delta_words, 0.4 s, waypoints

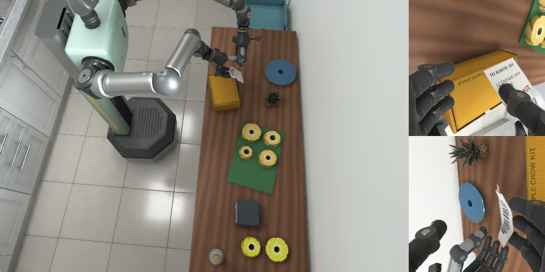R 138 1109 791, 76 65 0, -65 76 -1, 75, tips 0 -44 145, 23 44 146, 0 48 147, -23 43 146. L 186 1172 880, 1 82 -57, -3 -57 -82, 51, tips 0 34 145, 23 -33 147, 0 -34 147, -23 -34 147. Base. Camera 1333, -1 93 36, 100 1 0

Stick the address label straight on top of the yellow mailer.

R left 58 down 56 near 13 tipnear 3 open 1t500500500i500500500m500500500r500500500 L right 0 tipaway 0 close 1t500500501i500499500m500500500r500500500 B500500500
